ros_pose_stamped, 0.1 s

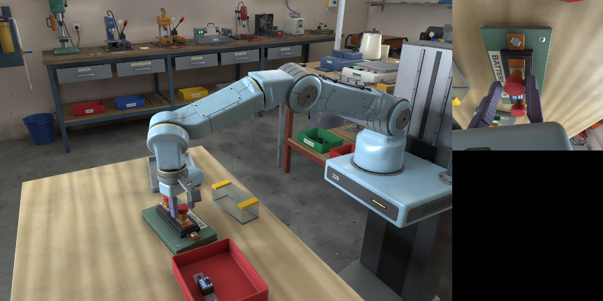R 760 50 930, 0 1 -100, 92 38 0, 40. Base. Camera 946 729 1399, -38 -82 -42, -90 43 -2
pose: {position: {x: 0.7601, y: 0.0500, z: 0.9297}, orientation: {x: -0.555, y: -0.832, z: -0.001, w: 0.003}}
gripper: {position: 0.0401}
base: {forward: 0.0000, left: 0.0000, turn_left: 0.000}

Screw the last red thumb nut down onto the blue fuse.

pose: {position: {x: 0.7546, y: 0.0564, z: 0.9299}, orientation: {x: -0.342, y: -0.940, z: -0.002, w: 0.001}}
gripper: {position: 0.0407}
base: {forward: 0.0000, left: 0.0001, turn_left: 0.000}
